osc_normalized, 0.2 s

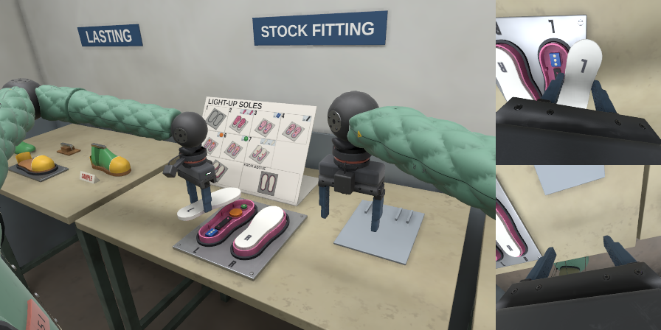R 690 -42 163, 0 0 -100, 32 -95 0, 90. L 562 343 86, -1 0 -100, -8 100 0, 52. Base. Camera 191 -419 574, 52 74 -42, 79 -60 -8

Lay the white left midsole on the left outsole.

[0.001, -0.002, -0.001, 0.000, 0.000, 0.000, -0.64, 0.113, -0.162, -0.046, -0.001, -0.012, 0.261, 0.11, 0.000, 0.000, 0.000]
